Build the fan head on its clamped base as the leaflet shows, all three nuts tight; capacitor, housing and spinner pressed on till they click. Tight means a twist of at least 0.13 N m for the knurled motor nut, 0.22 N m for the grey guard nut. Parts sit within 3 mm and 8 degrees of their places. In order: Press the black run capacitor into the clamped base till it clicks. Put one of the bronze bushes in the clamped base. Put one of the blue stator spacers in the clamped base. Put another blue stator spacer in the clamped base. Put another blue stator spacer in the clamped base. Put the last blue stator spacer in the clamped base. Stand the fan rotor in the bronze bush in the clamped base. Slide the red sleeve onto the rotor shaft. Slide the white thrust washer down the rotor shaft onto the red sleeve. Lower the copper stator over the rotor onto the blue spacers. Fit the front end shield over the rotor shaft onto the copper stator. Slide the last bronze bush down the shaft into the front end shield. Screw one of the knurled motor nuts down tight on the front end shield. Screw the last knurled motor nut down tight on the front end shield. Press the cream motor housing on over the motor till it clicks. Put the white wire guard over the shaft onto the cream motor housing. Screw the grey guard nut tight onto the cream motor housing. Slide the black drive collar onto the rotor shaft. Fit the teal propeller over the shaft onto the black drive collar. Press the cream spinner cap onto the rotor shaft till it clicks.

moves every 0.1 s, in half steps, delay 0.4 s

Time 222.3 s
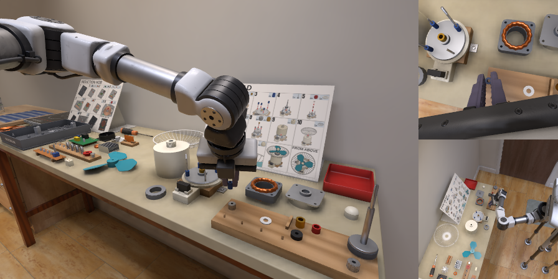C518 R508567364510587549598500480011e419491363

R478500542502518499500
R487508530
R495508516
hold
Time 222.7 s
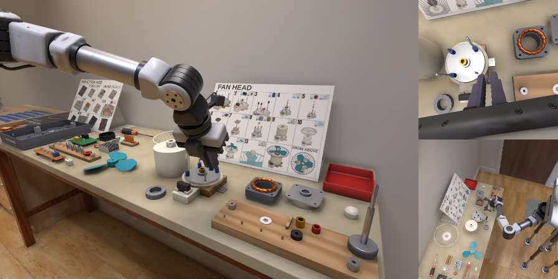C518 R498563378523587544589500454011e398487359

R500502500
hold
hold
hold
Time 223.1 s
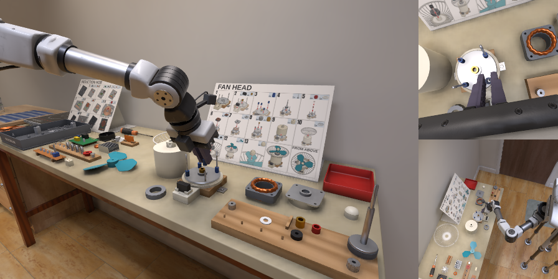C518 R495563385527586543585500447011e393487358

R500510500
R500522500
R500524500
R498518501
R498514501
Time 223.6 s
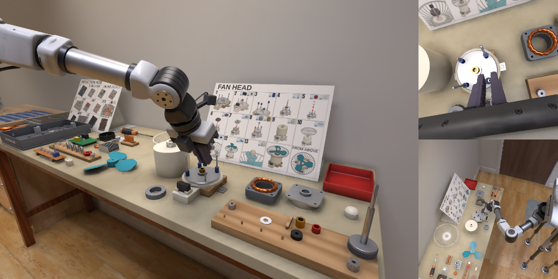C518 R495564385526586543585500448011e393488358

R500514500
hold
hold
hold
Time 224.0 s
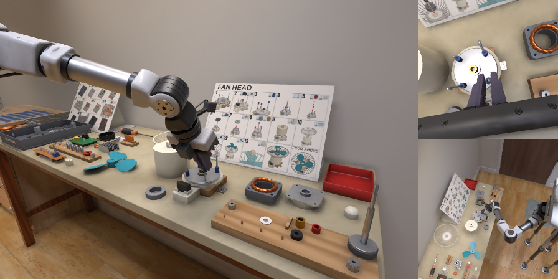C518 R494568385526586543585500448011e393490358

R500514500
R500528500
R500530500
R500524500
